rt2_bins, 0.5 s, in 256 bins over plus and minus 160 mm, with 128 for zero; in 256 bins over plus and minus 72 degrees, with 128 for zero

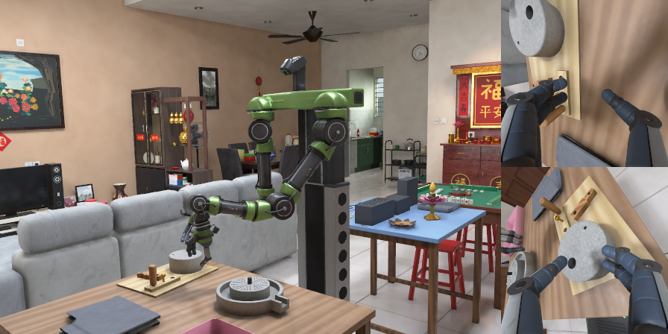R 473 -314 933, 68 36 -64, -7 -84 -54, 50, tips 0 -34 146, 12 33 147, -12 33 147. L 602 -34 932, -4 -47 -88, -11 88 -47, 49, tips 0 34 146, 12 -33 147, -12 -32 147. Base. Camera 1550 1457 1502, -63 -76 -12, -77 64 -3

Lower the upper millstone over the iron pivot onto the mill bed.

0 128 128 128 128 128 128 154 128 128 128 128 128 128 128 128 128 122 90 129 110 152 185 155 128 128 128 128 128 128 128 128 128 128 128 128
